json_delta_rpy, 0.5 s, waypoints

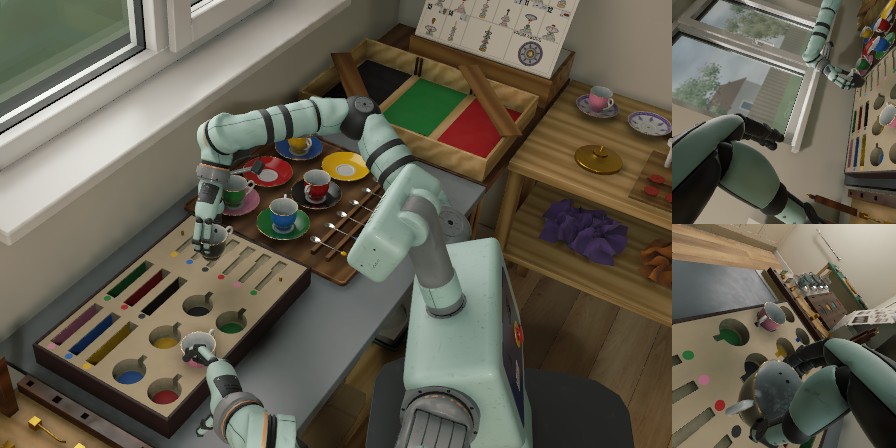R 593 -203 150, 0 0 -100, 14 99 0, 53, tips 12 6 105, 20 72 105, 5 71 105. L 470 310 330, 58 -26 -77, -31 81 -50, 81, tips 13 10 103, 18 -89 104, 3 -90 105. Camera 241 1026 1259, 7 -77 -64, -99 -15 7

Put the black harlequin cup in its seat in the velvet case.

{"right": {"position": {"x": 6.5, "y": 83.5, "z": -25.8}, "rotation": {"roll": 0.2, "pitch": 0.1, "yaw": 21.2}, "grip": 0.48, "thumb": {"thumb_x": 1.3, "thumb_y": 16.6, "thumb_z": -1.3}, "index": {"index_x": -1.0, "index_y": -8.7, "index_z": -0.2}, "middle": {"middle_x": 0.1, "middle_y": -8.5, "middle_z": -1.2}}, "left": {"position": {"x": 0.2, "y": 0.8, "z": -0.4}, "thumb": {"thumb_x": 0.0, "thumb_y": -0.1, "thumb_z": 0.0}, "index": {"index_x": 0.1, "index_y": 0.1, "index_z": 0.0}, "middle": {"middle_x": 0.0, "middle_y": 0.1, "middle_z": 0.0}}}
